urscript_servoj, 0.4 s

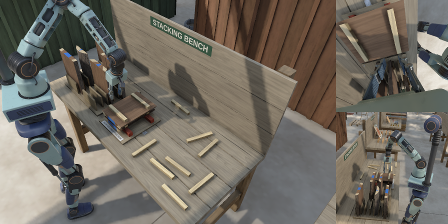R joints -22 44 -53 116 54 62 9, 417 -74 202, -8 26 -96, -95 -30 0, 44. Torso joints 448. Base. Camera 190 -1222 1144, 31 65 -69, 90 -43 1
servoj([-0.3850, 0.7626, -0.9233, 2.0221, 0.9342, 1.0799, 0.1652])
rq_move(174)
set_torso([0.448])
set_base([0.000, 0.000, 0.0000])

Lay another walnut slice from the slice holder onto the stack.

servoj([-0.6430, 0.6214, -1.0006, 2.0108, 0.8325, 1.1208, 0.4526])
set_base([0.000, 0.000, -0.0001])
